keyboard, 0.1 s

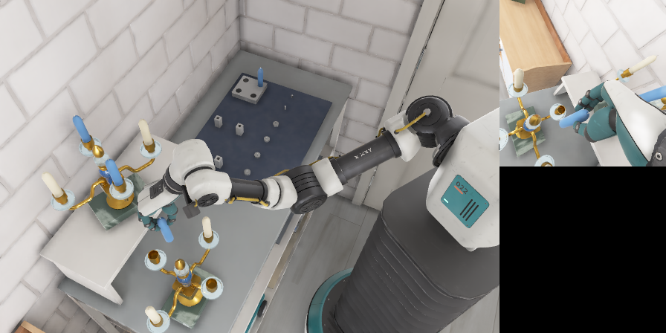R -214 915 485, 4 100 -2, -98 3 -19, 14, tips 14 32 124, 24 61 126, 6 61 125, -10 43 56, -22 42 51. Base. Camera 1272, -1 82 58, 100 1 0

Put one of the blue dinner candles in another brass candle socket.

> a15 f7 s4 x14 thumb 0 1 -1 middle 0 -1 -1 ring -1 0 -1
